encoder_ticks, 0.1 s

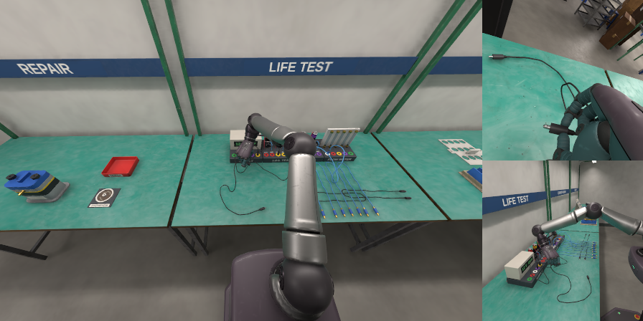R joints 8 70 36 46 -8 98 -131, 597 104 119, -2 -2 -100, -84 54 1, 1, tips 15 35 105, 18 58 107, 6 45 62, -11 43 56, -22 42 51. Torso joints 701. Base. Camera 23 152 786, 67 -2 -74, -3 -100 0
2137,2847,2453,2567,1959,3159,552,1,15,35,105,18,58,107,6,45,62,-11,43,56,-22,42,51,701,0,0,2048

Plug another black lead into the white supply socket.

2200,2810,2471,2654,2016,3045,608,0,16,40,103,19,52,104,6,45,63,-11,43,55,-22,42,51,701,0,0,2048
